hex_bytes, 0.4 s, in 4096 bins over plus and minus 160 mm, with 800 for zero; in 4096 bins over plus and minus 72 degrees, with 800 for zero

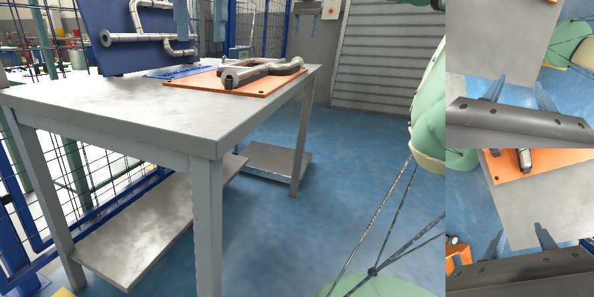R 356 2 1186, 0 100 0, -88 0 47, 60. L -37 2 445, 0 100 0, 88 0 -47, 60. Camera 943, 0 43 90, 100 -1 0

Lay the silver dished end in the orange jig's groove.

done
